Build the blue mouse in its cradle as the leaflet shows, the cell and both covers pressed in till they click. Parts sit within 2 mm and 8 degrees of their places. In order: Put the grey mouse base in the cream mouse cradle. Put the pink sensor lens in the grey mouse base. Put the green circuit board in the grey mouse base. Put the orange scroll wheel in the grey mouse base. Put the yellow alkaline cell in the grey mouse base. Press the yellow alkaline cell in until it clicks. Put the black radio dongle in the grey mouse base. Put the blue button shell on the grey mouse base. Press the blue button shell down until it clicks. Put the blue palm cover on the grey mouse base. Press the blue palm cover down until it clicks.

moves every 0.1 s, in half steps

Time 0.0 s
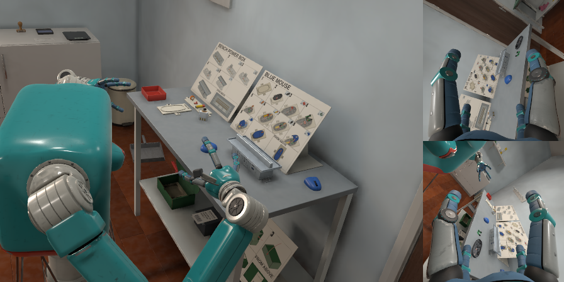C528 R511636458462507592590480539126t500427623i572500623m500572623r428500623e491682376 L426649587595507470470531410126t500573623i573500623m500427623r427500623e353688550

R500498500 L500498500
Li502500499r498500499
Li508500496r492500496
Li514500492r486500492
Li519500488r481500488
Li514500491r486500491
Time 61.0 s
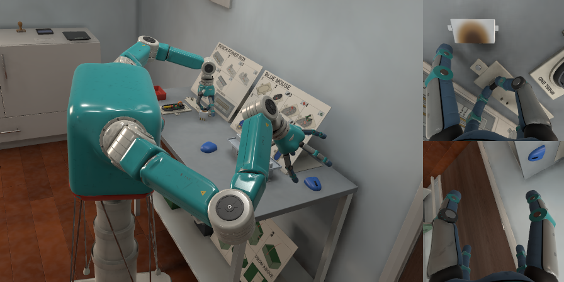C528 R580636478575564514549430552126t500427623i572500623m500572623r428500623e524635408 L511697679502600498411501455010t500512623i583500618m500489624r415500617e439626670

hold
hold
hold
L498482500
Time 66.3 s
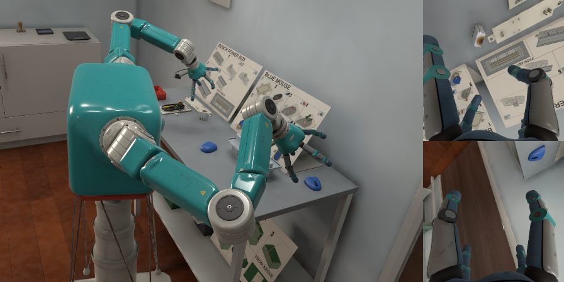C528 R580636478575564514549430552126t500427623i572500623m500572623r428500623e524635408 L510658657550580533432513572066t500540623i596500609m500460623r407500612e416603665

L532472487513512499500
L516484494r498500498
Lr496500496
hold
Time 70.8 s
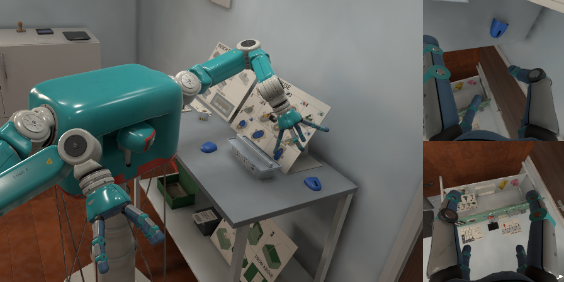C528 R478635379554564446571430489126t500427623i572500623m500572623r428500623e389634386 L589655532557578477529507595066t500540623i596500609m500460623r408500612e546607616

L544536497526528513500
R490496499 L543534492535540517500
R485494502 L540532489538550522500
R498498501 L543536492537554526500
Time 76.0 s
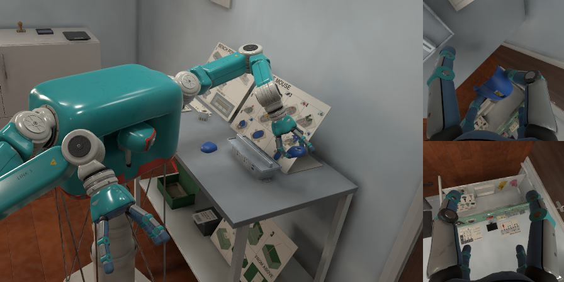C528 R479636379555564446571431489126t500427623i572500623m500572623r428500623e389635386 L583661531553582477572472564050t500532623i579500620m500469623r421500621e547610616

B495500532
L499498504 B494501540
R502498500 B494502547
B493503556
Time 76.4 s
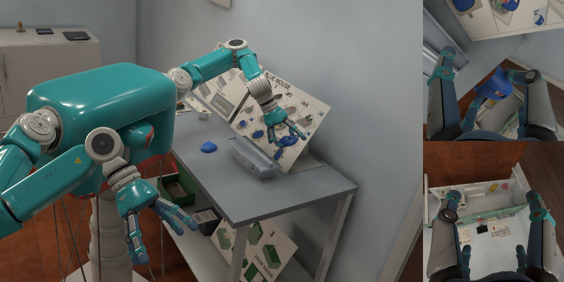C528 R493635387561564453572430498126t500427623i572500623m500572623r428500623e403635382 L579661550555582483564472572050t500532623i579500620m500469623r421500621e532609630

R502498500 B492504564
B491506570
L500498502 B490508577
R501498502 B490509584
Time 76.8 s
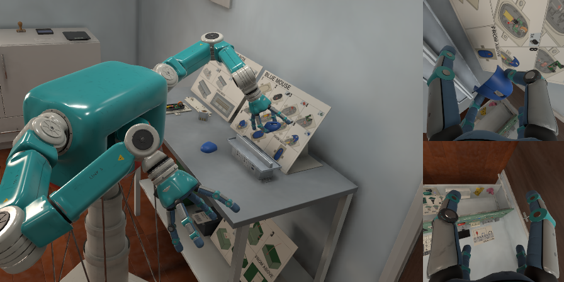C528 R513636401568564465571430511126t500427623i572500623m500572623r428500623e426635380 L567661577557582493550472582050t500532623i579500620m500469623r421500621e507609647

B490511590
B490513594
B490514598
L500498502 B490517597
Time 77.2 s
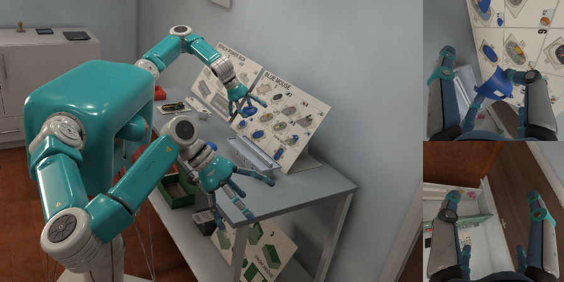C528 R534635423574564481567430526126t500427623i572500623m500572623r428500623e454635384 L547661607558582506530472591050t500532623i579500620m500469623r421500621e473609661

B490519594
B491521591
B491523587
B491525578
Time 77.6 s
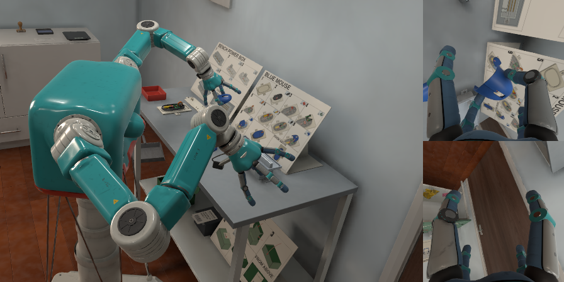C528 R551635449577564498559430541126t500427623i572500623m500572623r428500623e481635393 L523661631555582519509472596050t500532623i579500620m500469623r421500621e438609668

L500496498 B492527571
B493529564
B493531550
L502498499 B494532538
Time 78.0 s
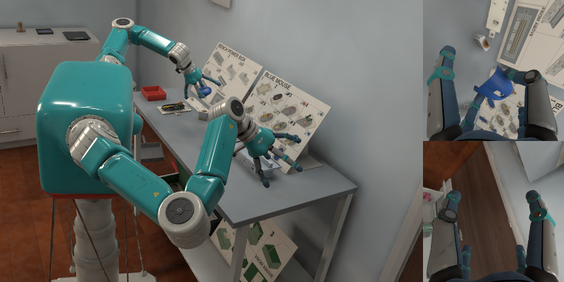C528 R560635470576564510552430550126t500427623i572500623m500572623r428500623e500635403 L503661645551582527494472596050t500532623i579500620m500469623r421500621e413609667

R497498495 B495533530
B495535516
L502498499
hold
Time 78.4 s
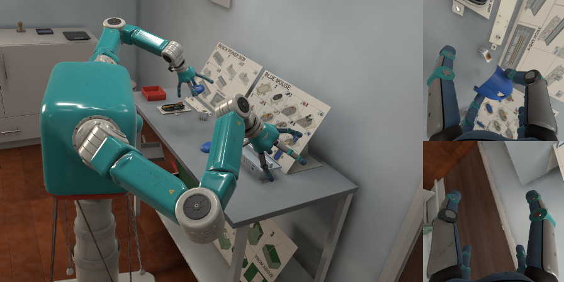C528 R563636477575564515549431553126t500427623i572500623m500572623r428500623e507635407 L497661649549582530488472595050t500532623i579500620m500469623r421500621e405609667

R496496499
hold
hold
L489506518495498503500 B500500500
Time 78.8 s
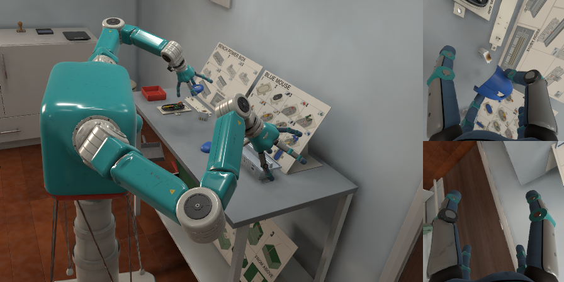C528 R563636478575564515549430553126t500427623i572500623m500572623r428500623e507635407 L496661649549582531488472595050t500532623i579500620m500469623r421500621e405609667

L475518541490494508500
L466534568477484519500
R497496505 L445542589464472528500
L438548600458464535500
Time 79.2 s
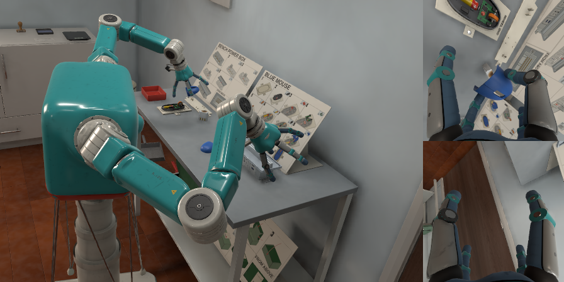C528 R563636478575564515549430553126t500427623i572500623m500572623r428500623e508635407 L489668663534592521479486597050t500532623i579500620m500469623r421500621e400606665

L448558598458460543500
R502500499 L460564585465466541500
L464566567474474531500
L475554541487484517500
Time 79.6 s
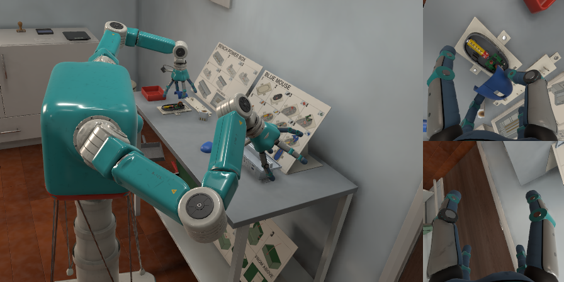C528 R563636478575564515549430553126t500427623i572500623m500572623r428500623e508635408 L479683681503600499457502590050t500532623i579500620m500469623r421500621e406615668

R495496497 L490540516496494507500
L499522504
R499498498 L502506500
hold
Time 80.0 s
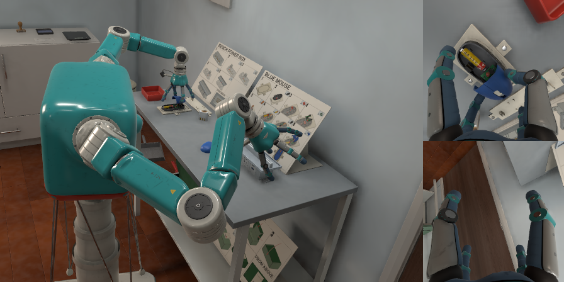C528 R563636478575564515549430553126t500427623i572500623m500572623r428500623e508635407 L478689683499600497454503589050t500532623i579500620m500469623r421500621e408618668

hold
L497504495502500499500
L496512493502498499500
L495516495
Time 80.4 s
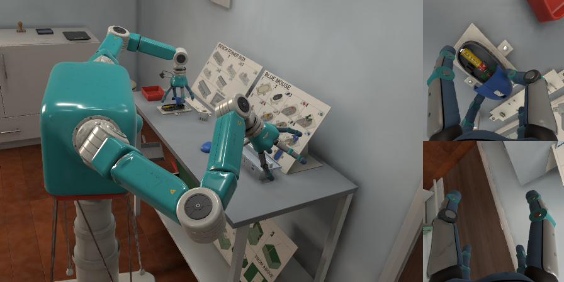C528 R563636478575564515549430553126t500427623i572500623m500572623r428500623e508635407 L477690682500600498454502589050t500532623i579500620m500469623r421500621e408618668

L497514497
L498514500
L500512500t500496499m500506498
Lt500499500m500502500
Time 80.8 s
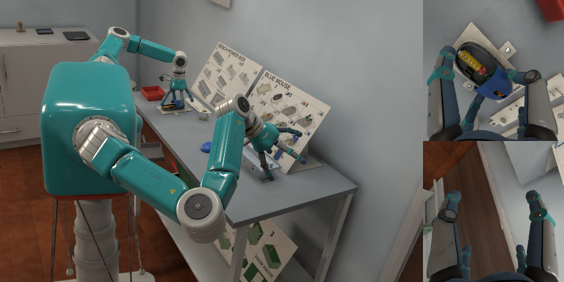C528 R563636478575564515549430553126t500427623i572500623m500572623r428500623e508635407 L477694682500600498454502589050t500532623i579500620m500469623r421500621e408620668

Lt500501500m500499500
L498498500t500502500m500498500
Lt500503500m500497500
Lt500503500m500497500
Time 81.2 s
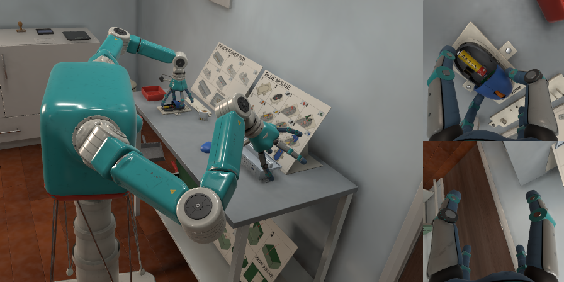C528 R563636478575564515549430553126t500427623i572500623m500572623r428500623e508635407 L477694682500600498453502589054t500534623i579500620m500467623r421500621e408620668

Li505500497m500497500r495500497
Li510500494m500497500r490500494
Lt500501500i511500493r489500493
Li510500493r491500493
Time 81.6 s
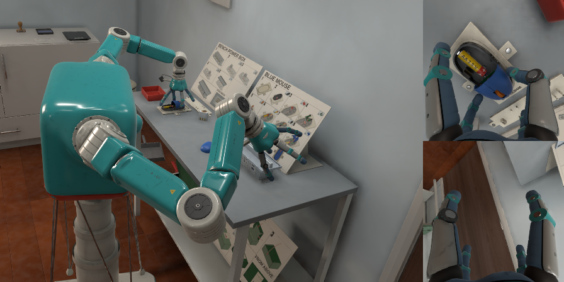C528 R563636478575564515549430553126t500427623i572500623m500572623r428500623e508635407 L477694682500600498454502589059t500536623i587500615m500464623r413500616e408620668

Li508500494r494500495
Li506500495r494500495
Lr495500496
L498494500
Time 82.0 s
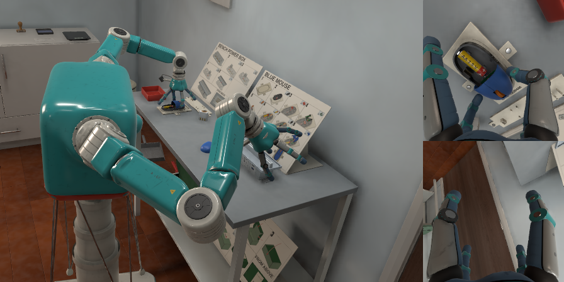C528 R563636478575564515549430553126t500427623i572500623m500572623r428500623e508635407 L477694682500600498454502589060t500537623i595500609m500463623r406500610e408620668

L498484500
L500474500t500496500m500504500r499500499
L500474500t500488500m500512500
L500478500t500488500m500512500
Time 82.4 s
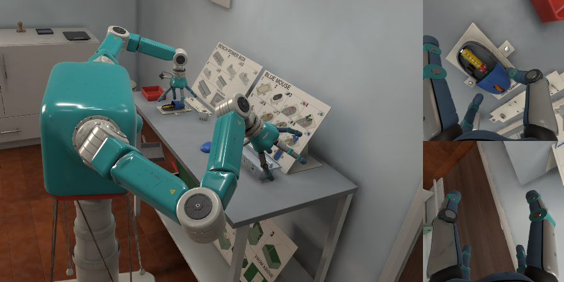C528 R563636478575564515549430553126t500427623i572500623m500572623r428500623e508635407 L477690682500600498454502589052t500533623i596500609m500467623r404500609e407618668

L500488500t500488500m500512500
Lt500495498m500507498
L502498500t500485493i497500503m500522490r504500503
Lt500497499i501500500m500505498r500500501
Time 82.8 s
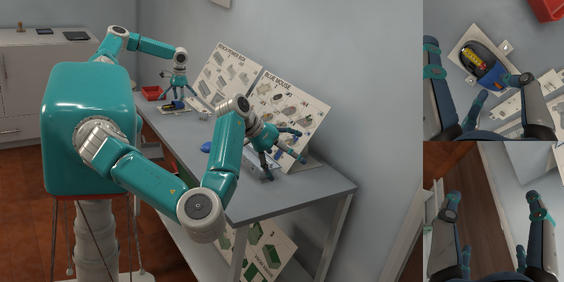C528 R563636478575564515549430553126t500427623i572500623m500572623r428500623e508635407 L478689682500600498454502589025t500519621i596500609m500481621r405500609e408618668

L500500500t500487495i497500503m500518492r503500502
L500500500t500506504i501500499m500492505r498500498
L500500500t500496499i499500500m500507498r500500501
L502500500t500508504i502500498m500489506r498500498
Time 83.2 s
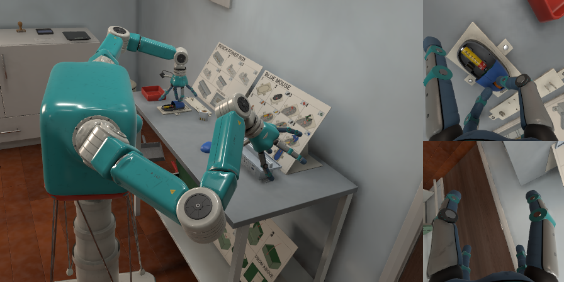C528 R563636478575564515549430553126t500427623i572500623m500572623r428500623e508635407 L478690682500600498454502589015t500516621i594500611m500487620r405500609e408618668

Li503500497m500492503r498500499
L500500500i502500498
L500504500i502500498
L498506500
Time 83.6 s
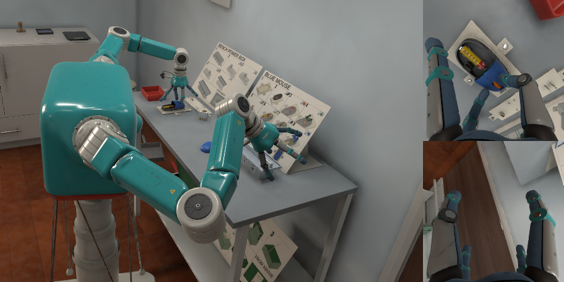C528 R563636478575564515549430553126t500427623i572500623m500572623r428500623e508635407 L478690682500600498454502589027t500520623i593500612m500480623r403500608e408619668

L498508500i502500498
L498510500
L498512500i502500498
L498516500i502500498
